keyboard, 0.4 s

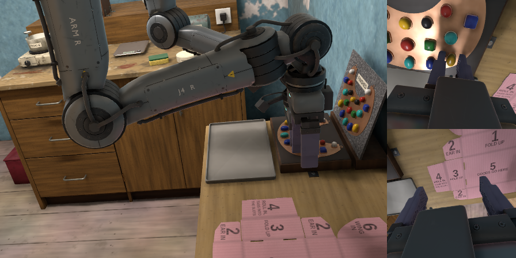R 157 408 630, 0 100 0, -7 0 -100, 94. L 198 561 872, 0 100 0, -7 0 -100, 22. Base. Camera 609, -6 48 88, 99 13 0

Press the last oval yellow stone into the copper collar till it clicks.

L> r7 z7
